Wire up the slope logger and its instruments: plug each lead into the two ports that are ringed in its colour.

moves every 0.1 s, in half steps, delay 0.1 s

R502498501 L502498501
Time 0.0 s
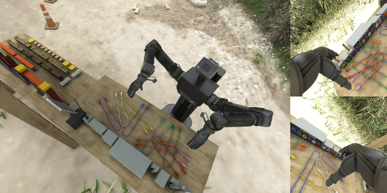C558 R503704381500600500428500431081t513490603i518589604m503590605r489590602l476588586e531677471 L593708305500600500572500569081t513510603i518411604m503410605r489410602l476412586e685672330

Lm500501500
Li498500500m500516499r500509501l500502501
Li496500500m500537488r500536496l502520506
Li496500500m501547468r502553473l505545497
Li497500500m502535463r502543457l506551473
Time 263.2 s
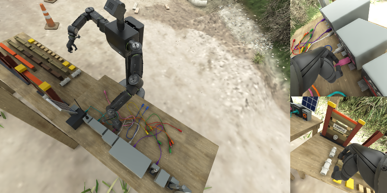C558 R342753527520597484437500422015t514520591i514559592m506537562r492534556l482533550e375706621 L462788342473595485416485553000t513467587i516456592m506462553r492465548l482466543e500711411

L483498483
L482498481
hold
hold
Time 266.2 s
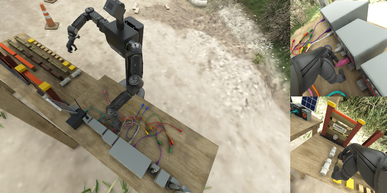C558 R341753526520597484437500422015t514520591i514559592m506537562r492534556l482533550e376706621 L462787341473595485417485553014t514479591i514442592m505463562r491466554l482467549e502711411

L492494485t500499500i500502500e472500499
L490494484r500500501
L494496489
Lr500501501
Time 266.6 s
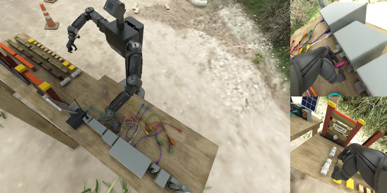C558 R341753526520597484437500422015t514520591i514559592m506537562r492534556l482533550e376705621 L461787339473595486417485553012t514478591i514443592m505463563r491466555l482467550e498711411

hold
Lt500498500i500503500
Lt500496500i500505500
Lt500496500
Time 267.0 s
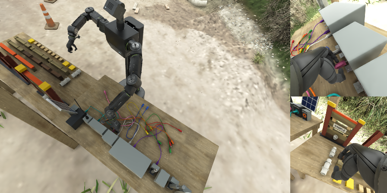C558 R342753526520597484437500422015t514520591i514559592m506537562r492534556l482533550e376705621 L461787339473595485417485553009t514476591i515446592m505463562r492467556l482467550e498711411

Lt500497500i501505500
L502498501t500498500i501505500
Lt500498498i501504498
Lt501489493i502512492m501500498r500500498l500499498
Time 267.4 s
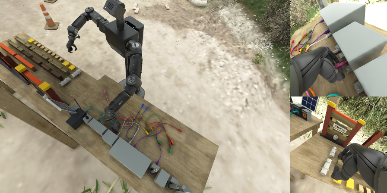C558 R342753526520597484437500422015t514520591i514559592m506537562r492534556l482533550e376705621 L461787339473595485417485553006t514474591i515449592m505463562r492467556l482467550e498711411

Lt503480488i504519486m501500497l501500498
Lt503479487i505520486r500500497l501500498
Lt503478487i505521485m500500497l501500498
Lr500500498
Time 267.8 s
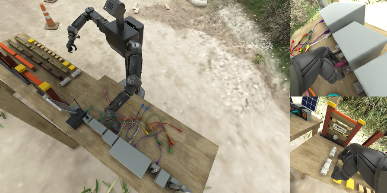C558 R342753526520597484437500422015t514520591i514559592m506537562r492534556l482533550e376705621 L461787339473595485417485553003t515472590i515450591m506463559r492467553l483467547e498711411

Lt503478486m500500497r500500498l500500498
Lr500500498l500500498
hold
Lm500500498r500500498l500499498
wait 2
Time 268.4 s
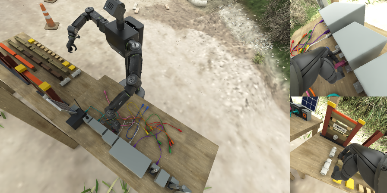C558 R342753526520597484437500422015t514520591i514559592m506537562r492534556l482533550e376705621 L461787339473595485417485553003t515472590i515450592m506463555r492467550l482466544e498711411

Li505522484m500500498r500499499l500499499
L503498503
L505498504
L506498505
Li505522483m500499499r500499499
L505498507
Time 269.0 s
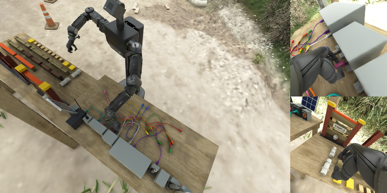C558 R341753526520597484437500422015t514520591i514559592m506537562r492534556l482533550e376705621 L461787339473595485417485553003t515472590i515450592m506463553r492466548l482465543e498711411

L505498507
hold
hold
hold
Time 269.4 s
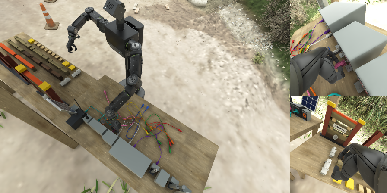C558 R342753526520597484437500422015t514520591i514559592m506537562r492534556l482533550e376705621 L461787339473595485417485553003t515472590i515450592m506462552r492465548l482465543e499711411

hold
L505498507
L508498509
L511498515
L512498516
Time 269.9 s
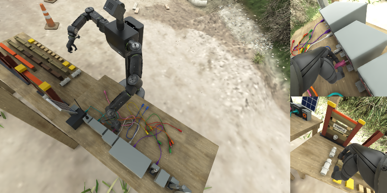C558 R342753526520597484437500422015t514520591i514559592m506537562r492534556l482533550e376705621 L462787341473595485417485553003t515472590i515450592m506462552r492465548l482465543e501710411

L513500519
L514500520
L517498523
L517498523
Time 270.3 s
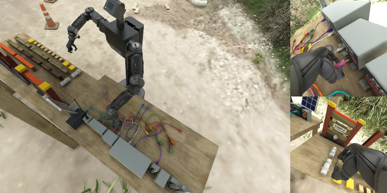C558 R342753526520597484437500422015t514520591i514559592m506537562r492534556l482533550e376705621 L464787343473595485417485553003t515472590i515450592m506462552r492465548l482465543e505709411

L514498520
L511498515
hold
hold
